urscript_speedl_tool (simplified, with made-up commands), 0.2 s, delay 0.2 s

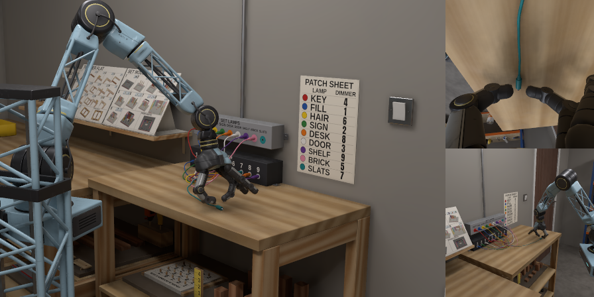R -5 547 1929, 18 97 -17, 84 -6 53, 22, tips 0 -24 158, 30 125 156, 0 22 160, -30 125 157. Base. Camera 573, 0 19 98, 100 -1 0

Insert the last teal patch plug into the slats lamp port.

speedl(in_tool([0.009, -0.005, 0.038, 0.00, 0.00, 0.00]), a=5)
rq_move(218)
set_thumb([0.000, 0.000, 0.000])
set_index([0.000, 0.000, 0.000])
set_middle([0.000, 0.000, 0.000])
set_ring([0.000, 0.000, 0.000])
set_base([0.000, 0.000, 0.00])
